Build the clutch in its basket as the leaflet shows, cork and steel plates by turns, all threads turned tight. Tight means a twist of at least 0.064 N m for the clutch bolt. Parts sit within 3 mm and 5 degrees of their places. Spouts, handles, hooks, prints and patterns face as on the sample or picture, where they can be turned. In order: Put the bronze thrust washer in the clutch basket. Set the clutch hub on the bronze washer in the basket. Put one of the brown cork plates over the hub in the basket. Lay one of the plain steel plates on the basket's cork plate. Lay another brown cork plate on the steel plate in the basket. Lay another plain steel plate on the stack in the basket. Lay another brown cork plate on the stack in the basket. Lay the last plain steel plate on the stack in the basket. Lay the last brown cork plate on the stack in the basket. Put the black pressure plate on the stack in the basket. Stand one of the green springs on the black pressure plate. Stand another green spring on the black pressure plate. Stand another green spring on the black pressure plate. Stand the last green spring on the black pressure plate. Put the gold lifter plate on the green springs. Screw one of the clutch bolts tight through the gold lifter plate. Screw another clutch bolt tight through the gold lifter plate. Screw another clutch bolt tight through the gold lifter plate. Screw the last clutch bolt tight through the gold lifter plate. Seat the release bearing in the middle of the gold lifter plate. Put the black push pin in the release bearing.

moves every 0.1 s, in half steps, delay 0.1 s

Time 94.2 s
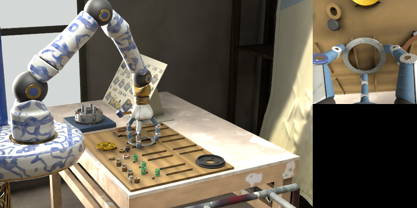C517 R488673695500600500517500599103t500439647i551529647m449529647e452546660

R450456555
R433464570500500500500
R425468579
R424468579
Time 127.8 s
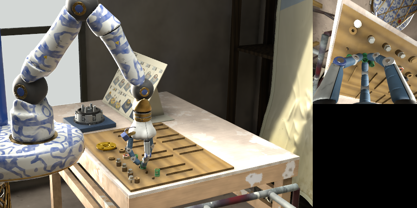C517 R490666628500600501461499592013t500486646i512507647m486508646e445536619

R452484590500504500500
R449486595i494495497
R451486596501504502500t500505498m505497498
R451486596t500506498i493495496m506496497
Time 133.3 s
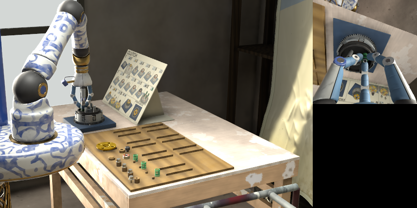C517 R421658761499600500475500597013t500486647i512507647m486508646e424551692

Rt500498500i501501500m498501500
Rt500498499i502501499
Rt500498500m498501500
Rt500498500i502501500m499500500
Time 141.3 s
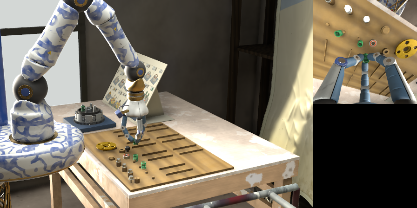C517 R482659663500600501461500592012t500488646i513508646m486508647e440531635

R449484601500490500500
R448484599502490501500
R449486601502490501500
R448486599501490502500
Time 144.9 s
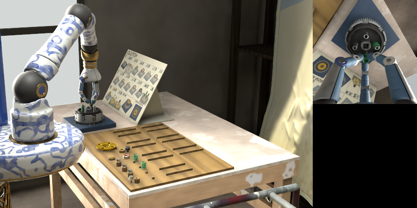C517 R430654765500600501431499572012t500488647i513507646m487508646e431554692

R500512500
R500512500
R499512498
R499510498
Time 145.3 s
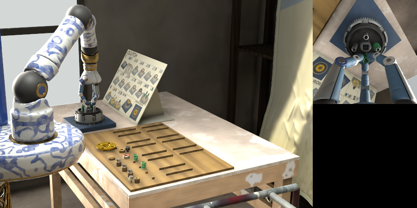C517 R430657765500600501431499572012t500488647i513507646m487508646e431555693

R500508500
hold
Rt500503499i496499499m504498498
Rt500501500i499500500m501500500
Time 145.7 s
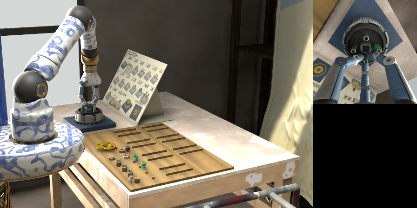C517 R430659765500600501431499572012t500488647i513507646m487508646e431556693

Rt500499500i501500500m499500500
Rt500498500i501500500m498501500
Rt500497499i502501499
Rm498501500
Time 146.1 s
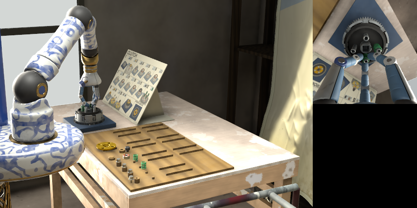C517 R430659765500600501431499572015t500486647i515508647m485509647e431556693

Ri503501500
Ri503501500m501500500
hold
hold
R499486498i502501501
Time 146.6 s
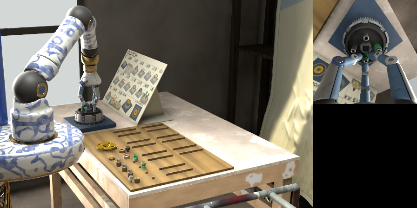C517 R430659765500600501431499572019t500484646i516509646m485509646e431556693

R503474495
R513468473t500498501i500500501
R526472446t500495500i501501500m497501500
R539482421t500493500i502502500m495502500
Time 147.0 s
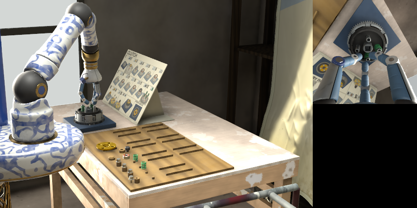C517 R432654761500600501431499572020t500483647i518509647m485509646e432553690

R545494407
R549502400
R549504398
R549506398
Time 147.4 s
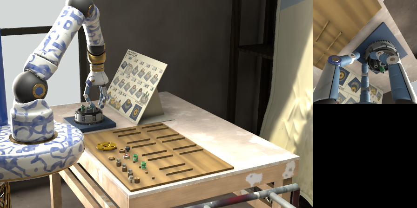C517 R442653741500600502431499572029t500477646i520511647m481511646e435542677

R549510398
R549512398
R549512400
R549512400
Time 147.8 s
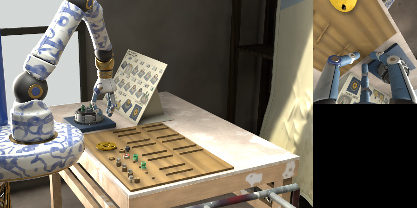C517 R452655720500600502431499572030t500477646i520511647m480511646e436536663

R549512400
R549512398
R549512398
R547512400
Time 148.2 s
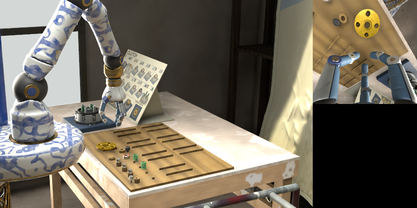C517 R462657698500600502431498572030t500477646i520511647m480511646e438533651

R547512400
R549512398498498501500
R549512400
R547512400
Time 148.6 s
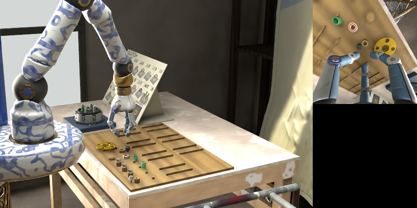C517 R473660676499600502430498571030t500477646i520511647m480511646e440532640

R546512403
R541516415
R532520434
R518524461498500499500
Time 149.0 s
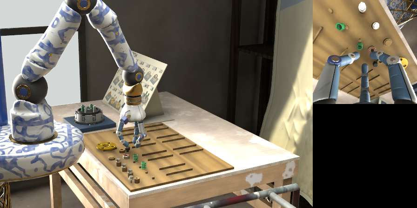C517 R482663657499600502430498571030t500477646i520511647m480511646e443533630

R507524483
R503516495
hold
hold
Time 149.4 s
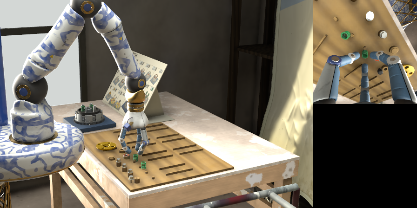C517 R484668653500600501430499571030t500477646i520511647m480511646e447536628

hold
hold
R500508500
R500518500
R500522500
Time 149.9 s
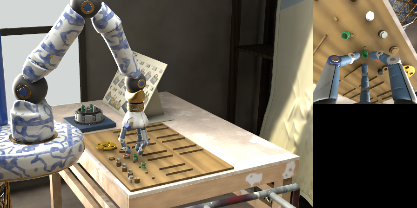C517 R483668653500600501430499571030t500477646i520511647m480511646e447536629

R500520500
R500512500
R500504500
hold
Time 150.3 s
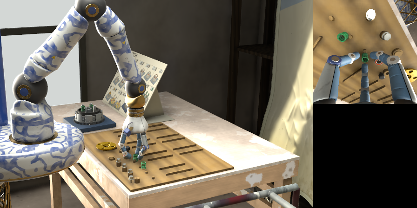C517 R483672654500600501430499571030t500477646i520511647m480511646e450538630

Rt500502500i497499500m502499500
Rt500504500i496498500m504498500
Rt500504500i496498500
Rt500504500i496497500m504498500
Rt500504500i496497500m504498500
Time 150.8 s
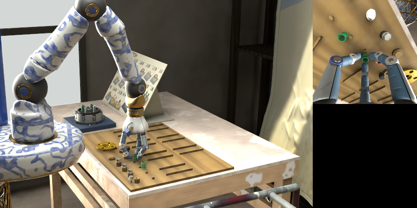C517 R483672654500600501430499571022t500481646i516510647m483510646e450538630

Rt500504500i495497500m504498500
Rt500504500i495497500m504497500
Rt500504500i495497500m504497500
Rt500502499i496498498m504498498
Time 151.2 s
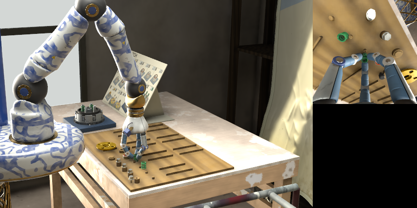C517 R483672654500600501430499571014t500484647i513507647m486508647e450538630

Rt500505497i493496495m508496495
hold
Rm507497496
Rm506497497
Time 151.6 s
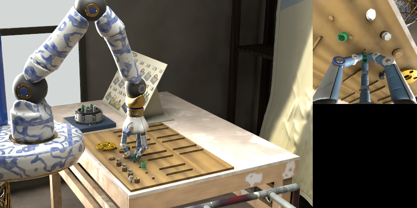C517 R483672654500600501430499571013t500485646i512506646m488507646e450538630

hold
Rm506496497
R500498500
R500488500
R499476502
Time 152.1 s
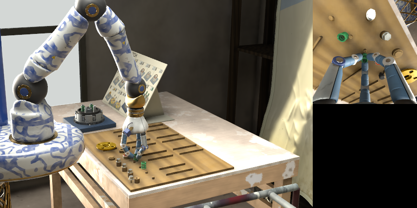C517 R483672654500600501430499571013t500485646i512506646m487507646e450538630

R490462516
R481456535500496500500
R470462561500490500500
R460474583500488500500
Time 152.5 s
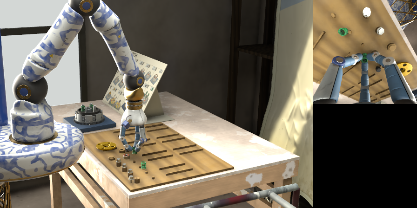C517 R482665657500600501429500571013t500485646i512506646m487507646e445534630

R455480593501486502500
R455480595501486502500
R455478595500486500500
R453480595500486500500
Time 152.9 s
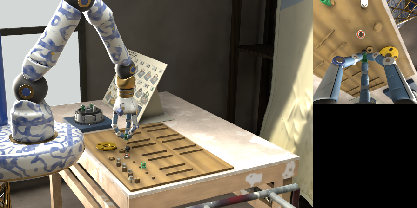C517 R473660676500600500423500563013t500485646i512506646m487507646e440532639

R453480595501486502500
R455478595502486501500
R455478595502486501500
R455480595501486502500
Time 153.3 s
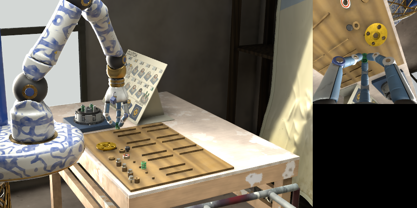C517 R463655696500600500417500555013t500485646i512506646m487507646e438532647

R455480595500486500500
R455480595502486499500
R453480595502484499500
R453482595501484502500
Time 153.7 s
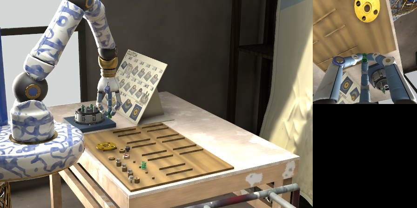C517 R454651716500600500411500546013t500485646i512506646m487507646e438534657

R453486595501486502500
R453490595502488499500
R453494595502488499500i494497498
R455496593502486499500
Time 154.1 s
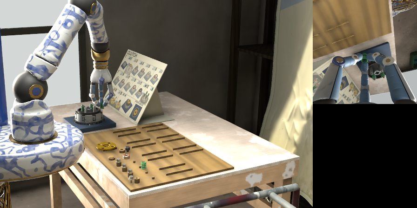C517 R444648737499600500407500537013t500485646i512506646m487507646e438540669

R461502580502488499500
R469506564502490501500
R482514539
R493520517
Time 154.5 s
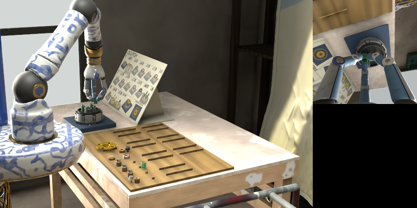C517 R435648754499600500404499528013t500485646i512507647m487507646e437548682

R497514505
hold
hold
hold
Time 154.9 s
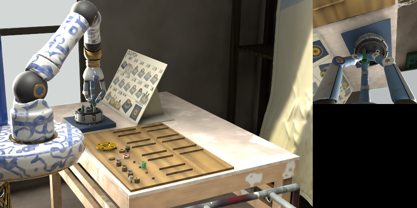C517 R434651757499600500404499528013t500485646i512507647m487507646e437550684

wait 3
R502500499
R502498501498500499500
R503498503
R501500502
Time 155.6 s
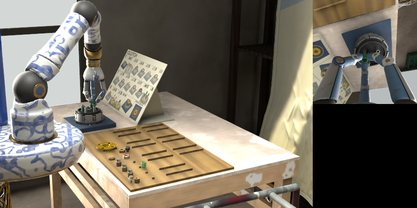C517 R435651757499600500404500528013t500485646i512507647m487507646e437550684

R500504500
R500508500
R500510500
R502512499
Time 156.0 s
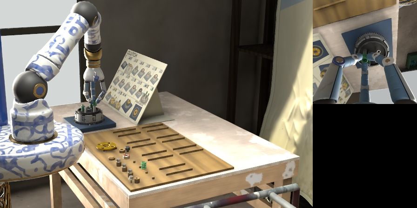C517 R435652757499600500404500528013t500485646i512506647m487507646e437551685

R500498500
R499496498
hold
hold
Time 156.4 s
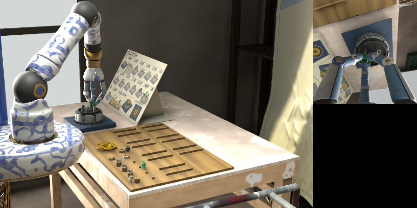C517 R435652757499600499404500528013t500485646i512507647m487507646e437551685

Ri494496496m506496497
hold
Rt500504498i495497497m505497498
R499500498498500501500t500501499i498499499m502499499
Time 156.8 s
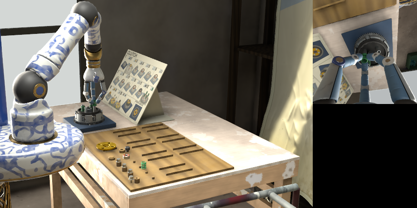C517 R435652757499600499404500528013t500485646i512506646m487507646e437551685

Rt500499500i500500501m499500500
R499504498498500501500t500499500i501501500m499501500
R500508500t500498500i502501500m498501500
R500510500t500498500i502502500m498501500
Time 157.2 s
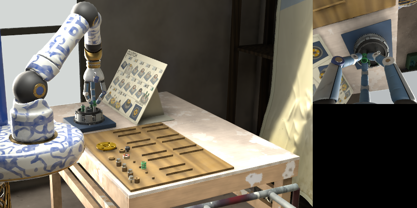C517 R435653757499600498404500528016t500483646i513507647m486508647e437552686

R500510500t500498500
R500510500t500499500i503502500
R500510500m499501500
R499510498
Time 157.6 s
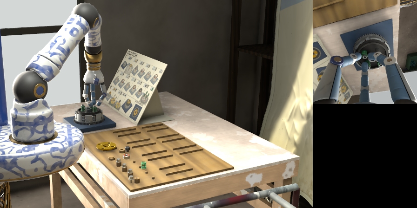C517 R435655757499600498404500528020t500481646i516509647m484509647e438553686

R499510498
R500510500
R500510500
R500510500t500499501
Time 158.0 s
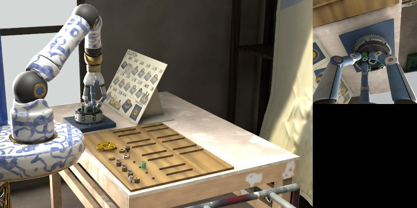C517 R435657757499600498404500528022t500481646i517510647m484510647e438554687

R500508500
R500506500
hold
hold
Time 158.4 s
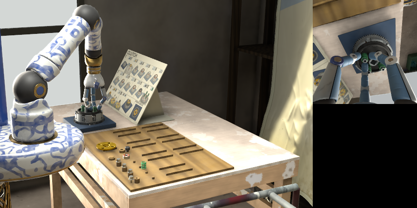C517 R435659757499600498404500528023t500480647i517510647m484509647e438554688

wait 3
Rm499501500
R498500501
hold
hold
R498486501m499502501
R501474496
R511468474500502500500
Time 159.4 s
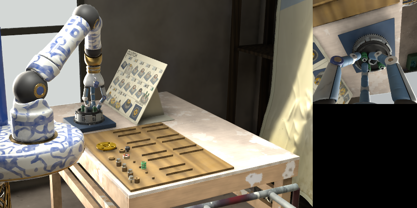C517 R434657757499600498404500528023t500480647i517509647m483510647e438554687

R524472449500504500500t500498500i502501500m498501500
R538482424500506500500t500497500i503502500m497501500
R545494407500508500500
R549502400500508500500
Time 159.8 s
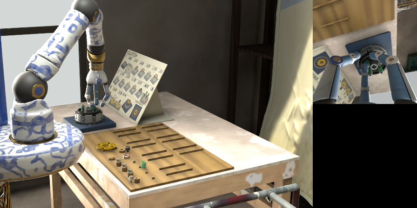C517 R440652745499600499405500531027t500478647i519510647m481511647e439547679

R549504400498506501500
R547506400498508501500
R547508400500510500500
R547510400500510500500
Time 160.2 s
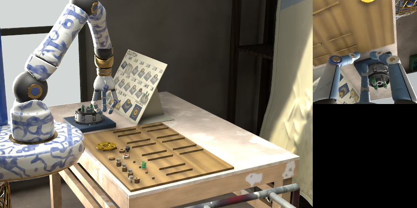C517 R450653723499600499407499536030t500477647i520511647m480512647e440539664

R549510400498510501500
R549510400498510501500
R547510400500508500500
R545510401500508500500
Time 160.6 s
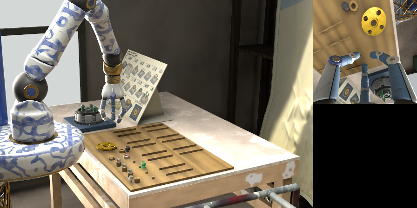C517 R461656702499600500410499543030t500477647i520511647m480512647e440534651

R548510402499508498500
R548512402498508499500
R547512400498510501500
R547510400500510500500
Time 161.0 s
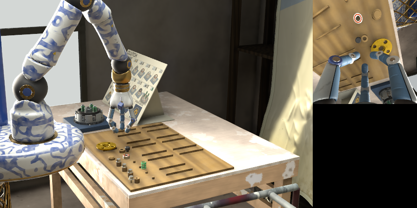C517 R471658681499600500412499548030t500477647i520511647m480512647e440532641

R547510400500508500500
R547510400499508498500
R547510400499508498500
R548510402499508498500
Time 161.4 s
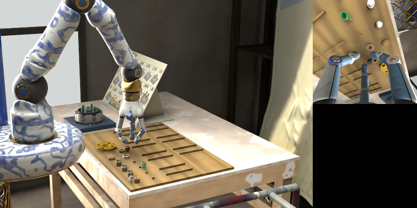C517 R481661659499600501416499554030t500477647i520511647m480512647e442533630

R547512405498508501500
R539514420498508501500
R530518439499506498500
R516522464499504498500
